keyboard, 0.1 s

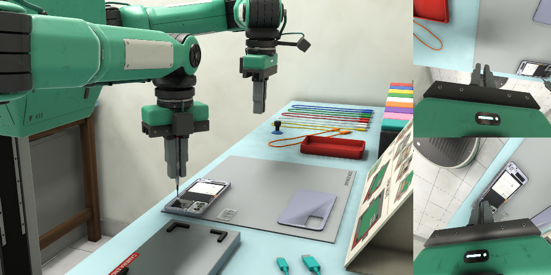R -54 275 788, 0 100 0, 90 -1 43, 8. L 120 206 1019, 0 100 0, -40 0 -92, 8. Base. Camera 337, 0 26 97, 100 0 0

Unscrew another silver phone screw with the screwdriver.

R> q12 x8
